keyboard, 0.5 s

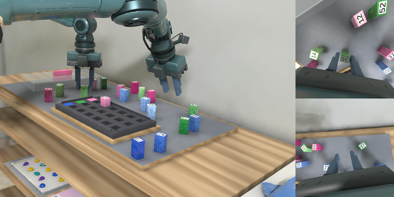R 91 264 982, 28 88 39, 81 0 -58, 34. L -200 305 1112, 0 100 0, 100 0 -3, 33. Base. Camera 358, 2 29 96, 100 -6 0

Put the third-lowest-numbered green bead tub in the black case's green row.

R> r2 L> x16
